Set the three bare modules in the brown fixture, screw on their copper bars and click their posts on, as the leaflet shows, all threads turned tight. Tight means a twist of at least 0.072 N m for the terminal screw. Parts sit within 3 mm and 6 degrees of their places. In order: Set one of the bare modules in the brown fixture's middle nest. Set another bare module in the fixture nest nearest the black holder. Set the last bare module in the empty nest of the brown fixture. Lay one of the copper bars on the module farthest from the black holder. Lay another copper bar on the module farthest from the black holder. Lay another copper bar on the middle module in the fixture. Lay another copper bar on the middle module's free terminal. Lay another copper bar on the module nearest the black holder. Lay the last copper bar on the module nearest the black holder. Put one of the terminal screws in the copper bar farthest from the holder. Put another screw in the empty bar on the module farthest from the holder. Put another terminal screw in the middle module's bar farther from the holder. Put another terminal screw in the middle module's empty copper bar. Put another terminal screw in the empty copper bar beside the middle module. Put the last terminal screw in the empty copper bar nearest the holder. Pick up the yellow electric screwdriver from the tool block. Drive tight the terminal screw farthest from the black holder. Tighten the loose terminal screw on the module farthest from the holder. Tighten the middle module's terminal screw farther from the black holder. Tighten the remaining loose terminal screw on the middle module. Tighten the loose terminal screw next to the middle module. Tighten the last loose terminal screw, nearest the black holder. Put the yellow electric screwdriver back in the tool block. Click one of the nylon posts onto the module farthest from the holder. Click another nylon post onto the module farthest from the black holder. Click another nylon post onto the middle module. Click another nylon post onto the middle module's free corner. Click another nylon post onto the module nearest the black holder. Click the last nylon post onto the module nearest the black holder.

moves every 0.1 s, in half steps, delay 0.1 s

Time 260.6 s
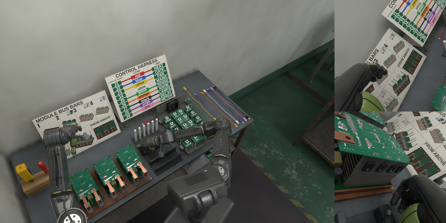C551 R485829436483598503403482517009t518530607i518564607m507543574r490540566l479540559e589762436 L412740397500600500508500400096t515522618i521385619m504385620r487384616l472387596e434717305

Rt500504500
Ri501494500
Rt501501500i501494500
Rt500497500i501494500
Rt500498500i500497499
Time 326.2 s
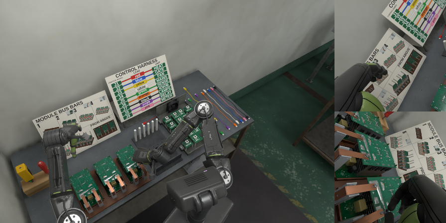C551 R481803405497597525403491522000t518535607i519553608m506544568r490541560l478540554e559727435 L412740396500600500508500400096t515522618i521385619m504385620r487384616l472387596e434717305

hold
R501498498
R500500500
R499504504
R496510509
R495510512
R496510509
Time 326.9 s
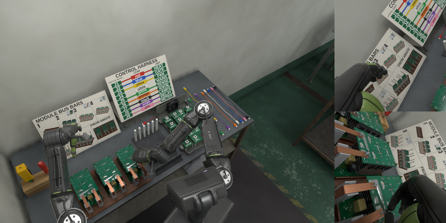C551 R480805407497597525403491522000t518535607i519553608m506544568r490541560l478540554e559729436 L412740396500600500508500400096t515522618i521385619m504385620r487384616l472387596e434717305

R498506507
R499502502
hold
hold
R501498498
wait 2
R500500500
R500502502e498496499
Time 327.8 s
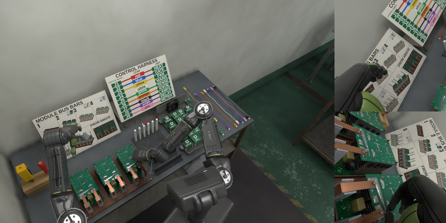C551 R479806409497597525403491522000t518535607i519553608m506544568r490541560l478540554e560730436 L412740396500600500508500400096t515522618i521385619m504385620r487384616l472387596e434717305

R500504502
R500504502
R500506500
R502504500
R501504498
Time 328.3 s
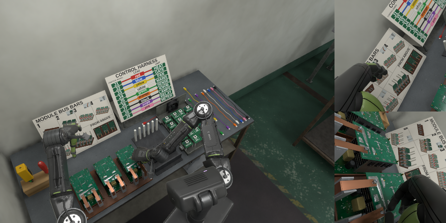C551 R479808409497597525403491522000t518535607i519553608m506544568r490541560l478540554e559730436 L412740396500600500508500400096t515522618i521385619m504385620r487384616l472387596e434717305

hold
R500500498
Ri500498499
R501498498
Rt499501499l501500500
Rt499501500i500499500m500500501r500500501l501500501
R501494498t499497501i499505501m500500502r500500502l501499502
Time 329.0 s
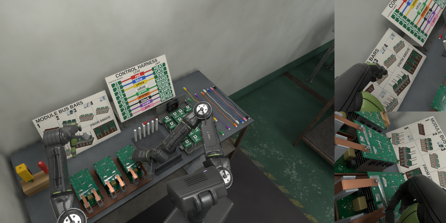C551 R479809409497597525403491522000t518538605i519551607m506544568r490541560l479540554e559731436 L412740396500600500508500400096t515522618i521385619m504385620r487384616l472387596e434717305

R501492498t500493502i499511501m500500505r500499505l500499504
Rt500492502i498512500m500500505r500499505l500499504
Ri499509500m500499504r500499503
Rt500497499m500500502r500500502
Rt500499499
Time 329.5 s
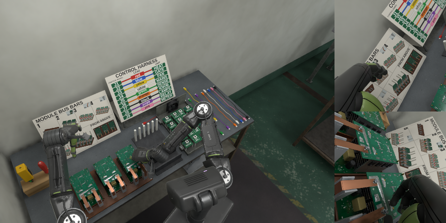C551 R479808409497597525403491522009t517530607i518564608m506543574r490540565l478539559e559730436 L412740396500600500508500400096t515522618i521385619m504385620r487384616l472387596e434717305

R500492498
R500480498
R502464500494500501500
R502450501486500503500
R502446501479500505500e549480499
